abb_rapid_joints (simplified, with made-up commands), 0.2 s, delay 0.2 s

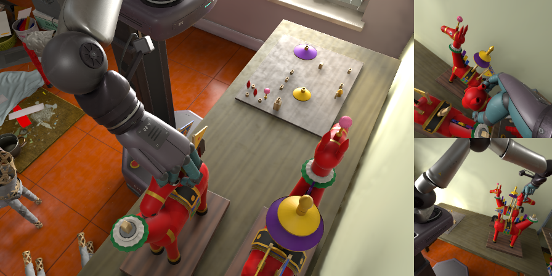R joints 49 46 -10 59 -137 -68 100, 507 -435 1176, -4 3 -100, 98 20 -3, 47, tips 15 12 124, 24 74 126, 6 74 125, -11 42 57, -22 41 52. Torso joints 811. Base. Camera 734 -622 1672, -37 45 -81, 77 63 0
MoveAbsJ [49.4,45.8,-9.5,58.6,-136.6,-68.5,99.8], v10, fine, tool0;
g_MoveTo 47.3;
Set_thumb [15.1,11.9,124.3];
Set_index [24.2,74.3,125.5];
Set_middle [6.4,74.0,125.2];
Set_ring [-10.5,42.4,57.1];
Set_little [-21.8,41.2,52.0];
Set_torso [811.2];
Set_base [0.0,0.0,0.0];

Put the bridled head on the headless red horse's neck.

MoveAbsJ [58.8,65.9,-10.5,21.9,-136.3,-84.7,105.5], v800, fine, tool0;
g_MoveTo 32.2;
Set_thumb [15.1,19.8,123.3];
Set_index [22.9,71.2,124.6];
Set_middle [6.3,70.8,124.3];
Set_ring [-10.7,42.6,56.8];
Set_little [-21.1,40.4,52.6];
Set_base [0.0,-0.1,0.0];
